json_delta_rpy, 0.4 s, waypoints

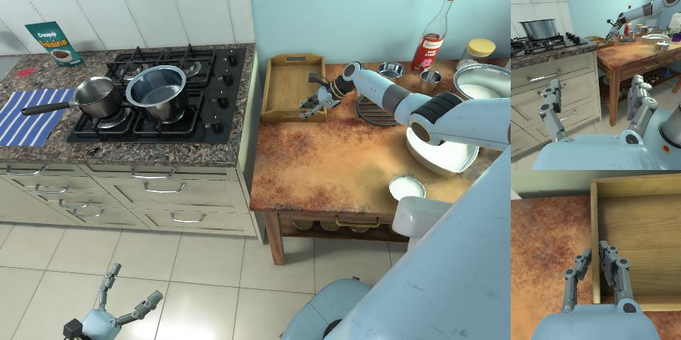R 633 -354 39, 49 50 -71, 71 -71 -1, 11. L 457 356 138, 36 -93 -7, -93 -35 -13, 104. Camera 118 175 792, 49 -27 -83, -63 -77 -12

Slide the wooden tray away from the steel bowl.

{"right": {"position": {"x": 4.0, "y": -2.3, "z": 0.8}, "rotation": {"roll": -0.4, "pitch": -0.2, "yaw": 0.0}, "grip": 0.00}, "left": {"position": {"x": -0.2, "y": 0.1, "z": 0.1}}}
